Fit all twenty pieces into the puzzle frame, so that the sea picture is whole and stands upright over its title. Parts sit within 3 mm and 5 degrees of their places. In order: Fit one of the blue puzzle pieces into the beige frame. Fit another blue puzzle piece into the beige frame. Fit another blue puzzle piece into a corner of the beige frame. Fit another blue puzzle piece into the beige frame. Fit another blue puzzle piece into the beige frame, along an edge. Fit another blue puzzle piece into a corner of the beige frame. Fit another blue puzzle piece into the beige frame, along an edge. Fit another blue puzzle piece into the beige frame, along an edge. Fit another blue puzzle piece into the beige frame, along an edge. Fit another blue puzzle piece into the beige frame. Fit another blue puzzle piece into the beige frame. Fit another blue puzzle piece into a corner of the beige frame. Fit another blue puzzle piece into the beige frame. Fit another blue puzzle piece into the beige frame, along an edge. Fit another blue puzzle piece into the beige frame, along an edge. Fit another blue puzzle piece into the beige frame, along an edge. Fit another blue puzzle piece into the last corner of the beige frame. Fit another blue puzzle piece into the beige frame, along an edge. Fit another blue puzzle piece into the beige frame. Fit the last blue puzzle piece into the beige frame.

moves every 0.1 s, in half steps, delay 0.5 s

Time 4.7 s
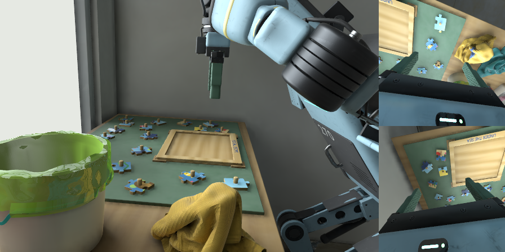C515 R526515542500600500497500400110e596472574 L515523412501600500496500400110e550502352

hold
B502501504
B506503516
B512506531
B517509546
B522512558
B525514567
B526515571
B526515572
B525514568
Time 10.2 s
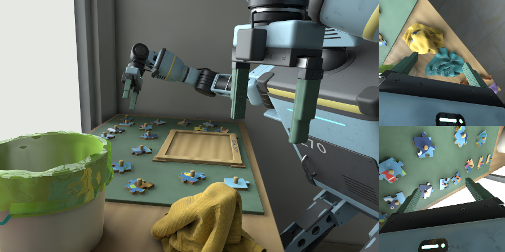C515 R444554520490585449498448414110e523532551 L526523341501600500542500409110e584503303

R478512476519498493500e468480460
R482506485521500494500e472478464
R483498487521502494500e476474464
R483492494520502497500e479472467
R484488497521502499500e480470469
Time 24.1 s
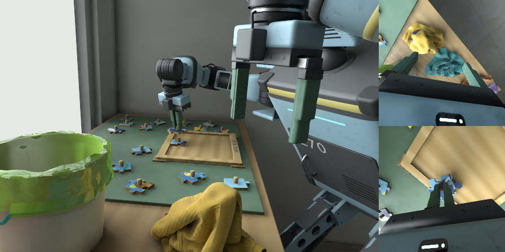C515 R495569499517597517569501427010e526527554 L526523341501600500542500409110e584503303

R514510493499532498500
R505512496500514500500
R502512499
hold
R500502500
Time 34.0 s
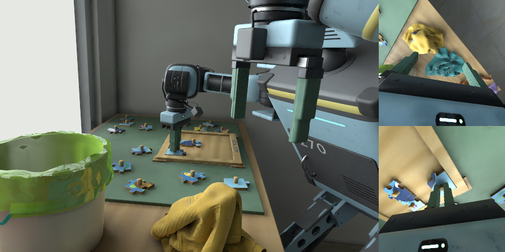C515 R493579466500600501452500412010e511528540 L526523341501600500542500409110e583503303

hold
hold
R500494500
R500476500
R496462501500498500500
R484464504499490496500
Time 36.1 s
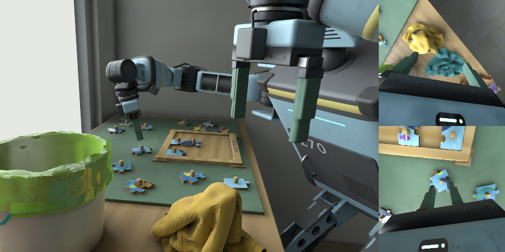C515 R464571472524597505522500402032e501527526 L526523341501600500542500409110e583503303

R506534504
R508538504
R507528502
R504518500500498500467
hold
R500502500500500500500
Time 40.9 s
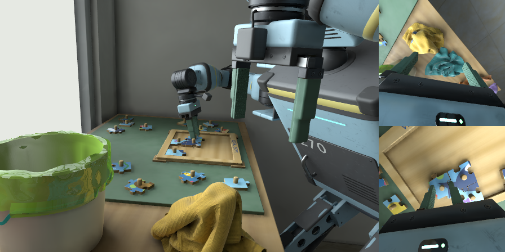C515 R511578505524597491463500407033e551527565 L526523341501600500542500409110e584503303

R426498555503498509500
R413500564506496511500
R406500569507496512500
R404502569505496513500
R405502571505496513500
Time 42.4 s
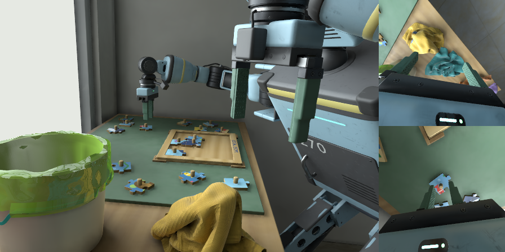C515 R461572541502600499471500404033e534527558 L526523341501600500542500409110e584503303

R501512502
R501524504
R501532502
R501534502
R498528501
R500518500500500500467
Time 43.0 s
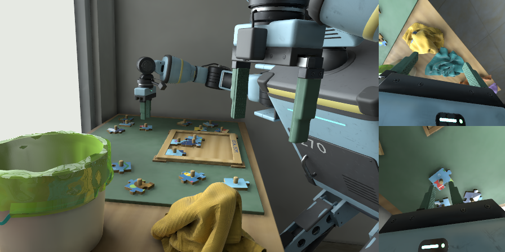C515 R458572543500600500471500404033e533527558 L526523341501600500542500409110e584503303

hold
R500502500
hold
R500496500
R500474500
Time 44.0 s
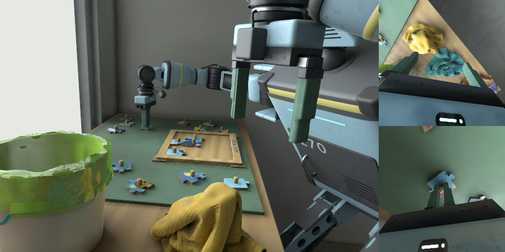C515 R459579543500600500471500404010e534528558 L526523341501600500542500409110e584503303

R605498451500422500500e577494529
R620500443500412500500e584498526
R623502442499410498500e585496522
R623502442499410498500e578496514
R611502448499418498500e570502510
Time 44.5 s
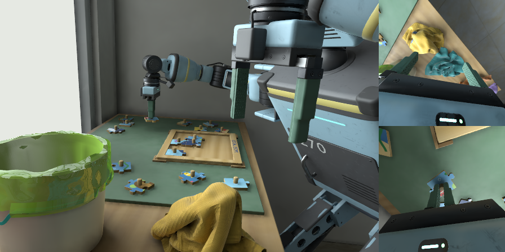C515 R467570539500600500492500400010e538526560 L526523341501600500542500409110e584503303

R597504456499428498500e558506506
R565510469499452498500
R536516482499474498500
R514520493499488498500
R503518497
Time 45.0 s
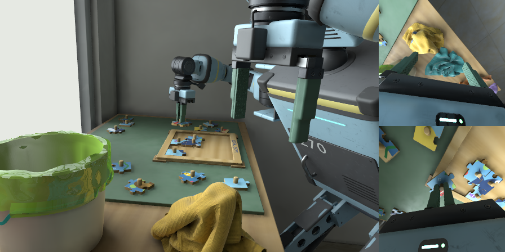C515 R499569524499600501567501425010e560525567 L526523341501600500542500409110e583503303

R500510500
R500504500
hold
hold
R500506500
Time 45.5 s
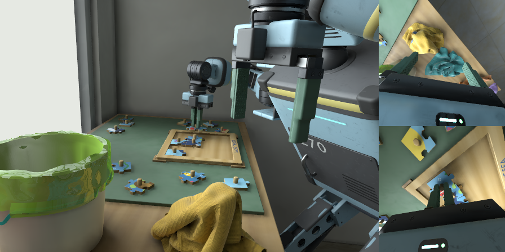C515 R511573519500600500587500450010e570525568 L526523341501600500542500409110e584502303

R500512500
R500516500
R500518500
R500518500497500499500
R500512500
R500506500
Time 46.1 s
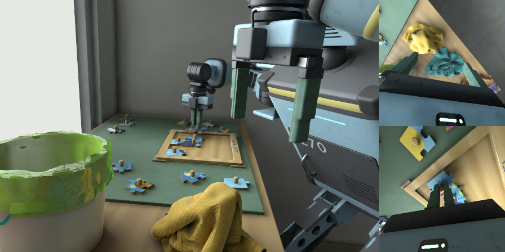C515 R511574518500600500587500450010e570525568 L526523341501600500542500409110e584502303

R500502500
hold
hold
R500502500500500500522
hold
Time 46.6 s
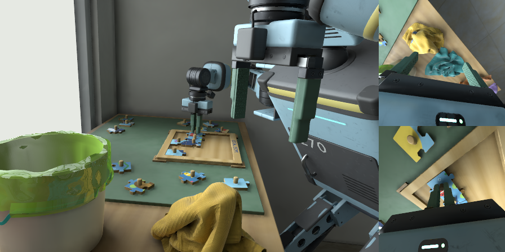C515 R511579519500600499587499450010e570525568 L526523341501600500542500409110e584502303

hold
R500500500
hold
hold
R500490500
R500472500
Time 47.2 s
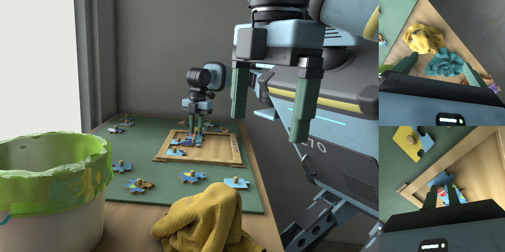C515 R511579519500600499587499450031e570525568 L526523341501600500542500409110e584502303

R502464506e502506499
R504470516500496500500e513506500
R510480539502490499500e534502500
R515492565502482499500e555506499
R520498582500478500500
R522502588500478500500
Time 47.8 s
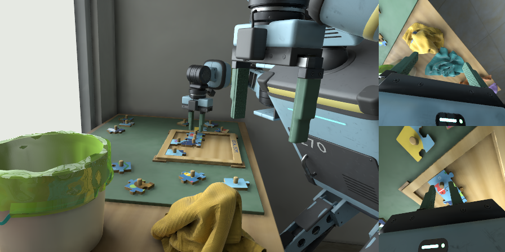C515 R511575519500600499587499450032e570524568 L526523341501600500542500409110e584502303

R519500576502480499500
R512500551502486499500
R507498530500492500500e516506496
hold
R501500502
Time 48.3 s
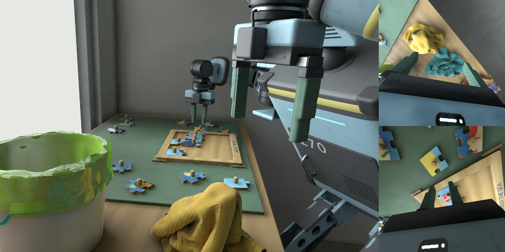C515 R515571534500600499593500462032e581526568 L526523341501600500542500409110e584503303

hold
hold
hold
R500512500
R500524500
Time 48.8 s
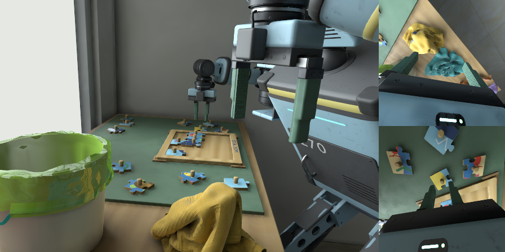C515 R517571544500600499596500471032e590527566 L526523341501600500542500409110e584503303

R500532500
R499534498
R500526500
R500516500e500508500
R500508500
hold
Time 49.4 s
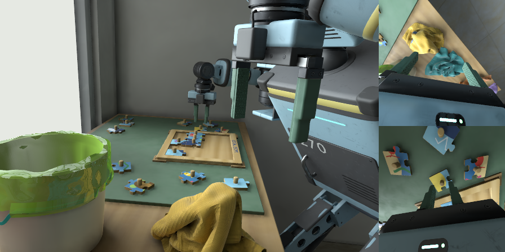C515 R517575544500600500596500471032e590527566 L526523341501600500542500409110e584503303

hold
R500500500500500500467
hold
hold
hold
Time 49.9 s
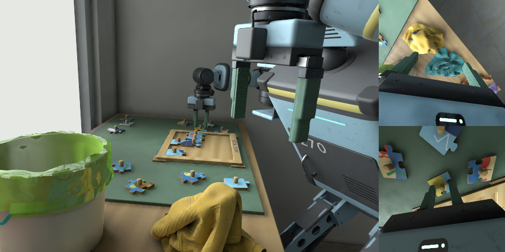C515 R517580544500600500596500471032e590528566 L526523341501600500542500409110e584503303

R500496500
R500474500
R499452498
R492450490
R480464475500502500500e462498506
R458480449e429500509
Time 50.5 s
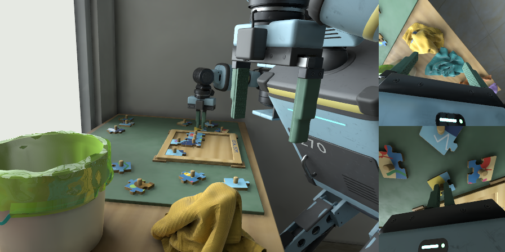C515 R517580544500600500596500471010e590528566 L526523341501600500542500409110e584503303

R439494427500504500500e403498510
R431500417500504500500e388492503
R432502420500504500500e390496496
R450508440e419502494
R472514465501502502500
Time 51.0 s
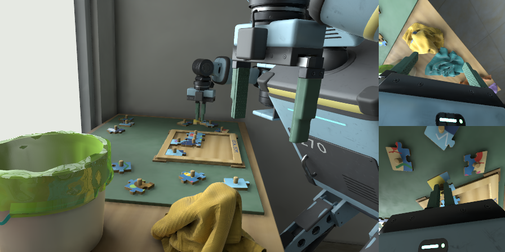C515 R515570541500600500595500470010e587526567 L526523341501600500542500409110e584503303

R488518485
R497518497
R500512500
hold
hold
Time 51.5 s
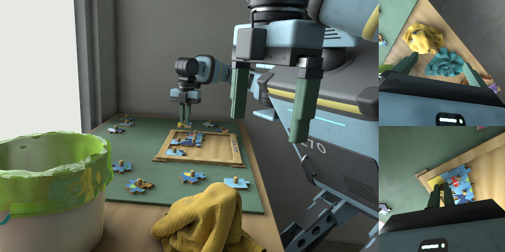C515 R499570522501600500595499467010e560525567 L526523341501600500542500409110e584503303

hold
R500506500
R501512502498502501500
R501518502
R500520500
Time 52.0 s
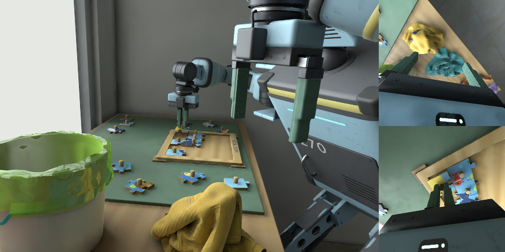C515 R498574520500600500594500467010e558525567 L526523341501600500542500409110e584503303

R500516500
R500512500
hold
hold
hold
R500500500500500500522
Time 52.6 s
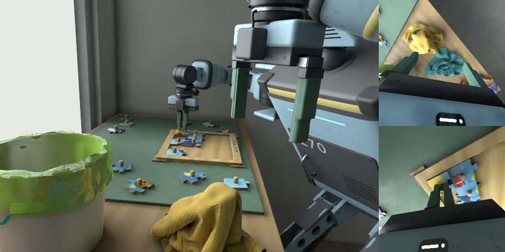C515 R498577520500600499594500466010e559525567 L526523341501600500542500409110e584503303

hold
hold
hold
hold
hold
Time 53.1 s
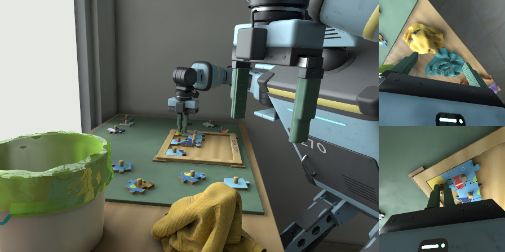C515 R498579520500600500594500466010e559525567 L526523341501600500542500409110e584503303

R500490500
R500472500
R494464502500504500500
R484468508500512500500
R463480520499526498500
R435492537499546498500e459510492
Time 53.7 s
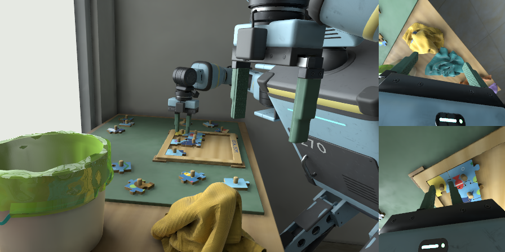C515 R498579520500600500594500466032e559525567 L526523341501600500542500409110e584503303

R410498550500562500500
R396500558500572500500
R391500562502578499500
R387500563502580499500
R390500560503578501500
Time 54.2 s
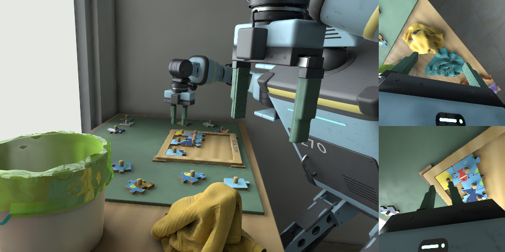C515 R492571523500600499588499453032e556525566 L526523341501600500542500409110e584503303

R396500558501574502500
R403500555501568502500
R415500548503560501500
R423502541503554501500
R438502534503544501500
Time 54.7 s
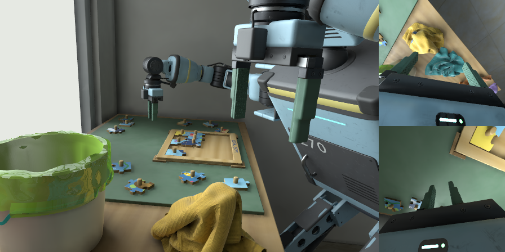C515 R464571539501600499538499407032e539526560 L526523341501600500542500409110e584503303

R456502525501530502500
R475500513501518502500
R489500506
R496500501
hold
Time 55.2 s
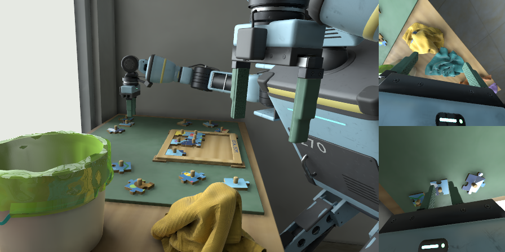C515 R441572552501600499482499402032e518528547 L526523341501600500542500409110e584502303

hold
R501512502
R501524504
R501534504
R501536502
R498528501
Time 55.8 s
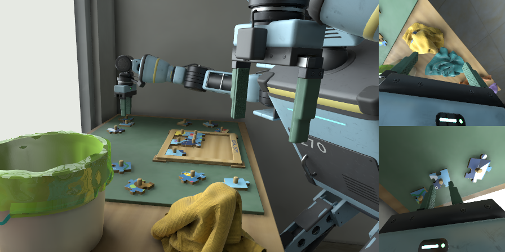C515 R436572554500600500471500404032e511527540 L526523341501600500542500409110e584503303

R500516500500500500467
R499506498
R500502500
hold
hold
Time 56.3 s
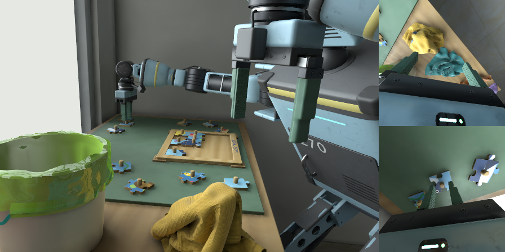C515 R436578555500600500471500404032e511530540 L526523341501600500542500409110e584503303

hold
R500496500
R500474500
R501450497
R509446490
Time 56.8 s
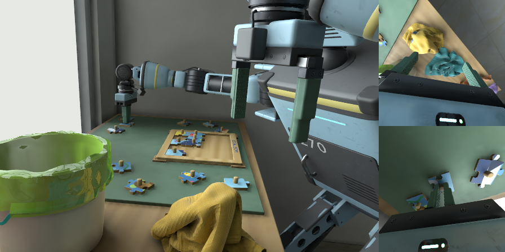C515 R436580555500600500471500404010e511530540 L526523341501600500542500409110e584503303

R518460479
R532480460502498499500e537494537
R546492440e549496546
R560500425499496498500
R570500412497496499500
R575502404
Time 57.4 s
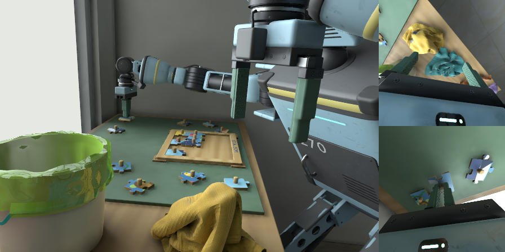C515 R437572554500600500471500404010e512528541 L526523341501600500542500409110e584502303

R578500399497496499500
R581500396499496498500
R583502395499496498500
R580502394
R580500394499496498500
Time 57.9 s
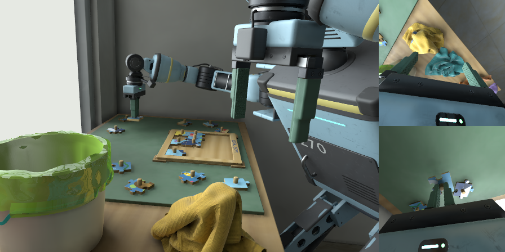C515 R450569537499600501473501404010e524528552 L526523341501600500542500409110e583503303

R580500394499496498500
R580500394499496498500
R580502394499496498500e459500475
R580502394e448498464
R577500397498496501500
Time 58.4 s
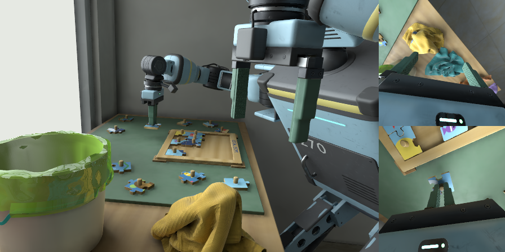C515 R471569509499600501476501403010e531527556 L526523341501600500542500409110e583503303

R567500411
R553504429
R532512454499498498500
R517518477
R505520492
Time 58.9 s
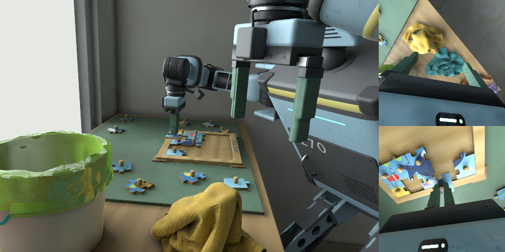C515 R493570481500600501479501402010e522527550 L526523341501600500542500409110e584503303

R501516497
hold
R500502500
hold
hold
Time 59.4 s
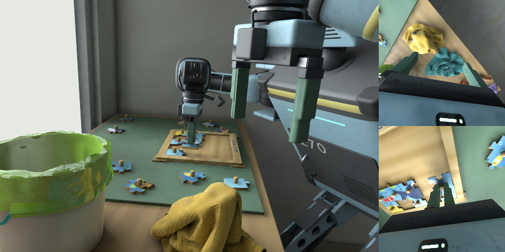C515 R506572465500600501481501402010e511529540 L526523341501600500542500409110e583503303

R500506500
R500512500
R500518500500498500500
R500520500
R500518500
R500512500
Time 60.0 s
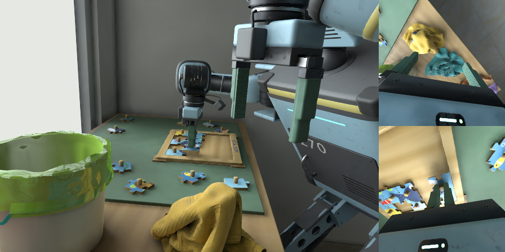C515 R506574465500600500481500402010e511530540 L526523341501600500542500409110e584503303

R500506500
hold
hold
R500502500500500500522
hold
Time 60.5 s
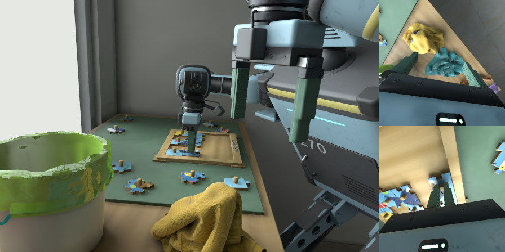C515 R506579465500600500482500402010e512531541 L526523341501600500542500409110e584503303

hold
hold
R500488500
R500470500
R504464494500496500500
R509468484500490500500e485482482
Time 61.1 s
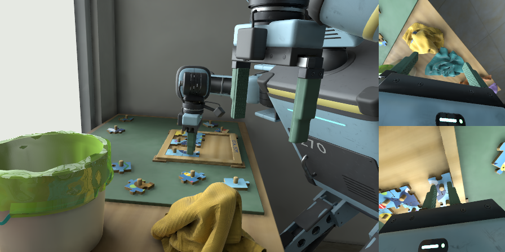C515 R506579465500600500482500402032e512531541 L526523341501600500542500409110e584503303

R521480465500476500500
R535490438500456500500
R550500416502438499500
R557500400502428499500
R562500392500422500500
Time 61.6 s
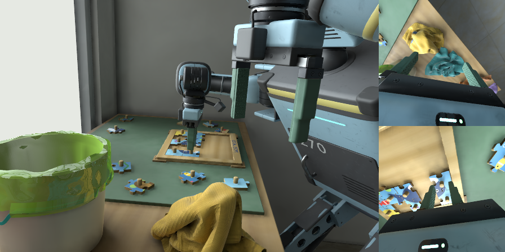C515 R506574464500600500483500401032e511530540 L526523341501600500542500409110e583503303

R562500392500422500500e451498354
R561500394500424500500e466494355
R556500405500430500500e481496368
R543500427500446500500
R527502452499466498500
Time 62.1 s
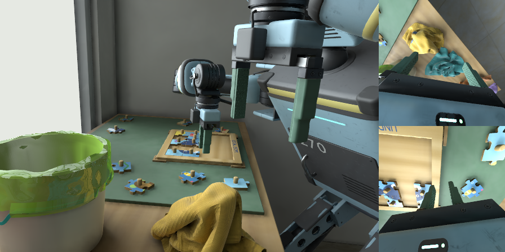C515 R517572446500600501527501404032e497529519 L526523341501600500542500409110e584503303

R514500476499482498500
R505500492
hold
hold
hold
